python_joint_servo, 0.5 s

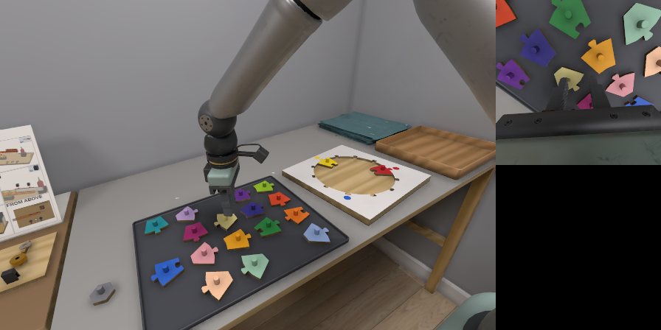R joints -6 35 18 103 -15 44 -23, 532 168 82, 0 0 -100, -81 59 -1, 32. Torso joints 496. Base. Camera 95 323 437, 79 -39 -47, -47 -88 -7
arm.servo_j([-0.096, 0.614, 0.308, 1.789, -0.258, 0.774, -0.402])
arm.gripper.move(0.032)
torso.move(0.496)
base.move(0.000, 0.000, 0.000)

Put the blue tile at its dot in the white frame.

arm.servo_j([-0.343, 0.663, 0.288, 1.698, -0.241, 0.813, -0.105])
